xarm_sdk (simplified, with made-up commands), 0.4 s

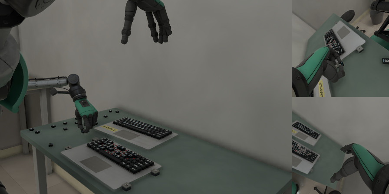R 418 -264 454, 0 0 -100, 100 0 0, 96, tips 15 -12 123, 21 106 124, 4 106 125, -13 107 122, -28 104 102. L 486 150 44, 0 -1 -100, 5 100 -1, 4, tips 17 -32 107, 18 -58 109, 6 -44 69, -9 -41 61, -21 -40 56. Base. Camera -89 -810 500, 67 69 -26, 72 -69 2
right.set_servo_cartesian([418.4, -264.5, 453.7, -179.9, -0.2, 90.1])
right.set_gripper_position(850)
right.move_thumb(14.9, -12.0, 123.1)
right.move_index(21.1, 105.6, 124.2)
right.move_middle(3.9, 106.3, 125.3)
right.move_ring(-12.5, 106.7, 121.6)
right.move_little(-28.1, 104.4, 102.2)
left.set_servo_cartesian([486.5, 150.3, 44.1, -179.4, -0.2, 176.9])
left.set_gripper_position(35)
left.move_thumb(17.5, -32.0, 107.0)
left.move_index(18.5, -58.4, 108.8)
left.move_middle(6.5, -43.6, 69.3)
left.move_ring(-9.5, -40.9, 61.3)
left.move_little(-21.1, -40.1, 55.6)
base.move(0.0, 0.0, 0.0)

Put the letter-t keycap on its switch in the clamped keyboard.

right.set_servo_cartesian([418.4, -264.4, 453.8, -179.9, -0.2, 90.1])
left.set_servo_cartesian([514.9, 31.1, 42.1, -178.9, 0.2, 179.3])
left.set_gripper_position(10)
left.move_thumb(17.4, -33.4, 105.7)
left.move_index(19.1, -54.5, 106.9)
left.move_middle(6.4, -43.6, 70.0)
left.move_ring(-9.6, -40.6, 61.4)
left.move_little(-20.6, -39.6, 56.0)
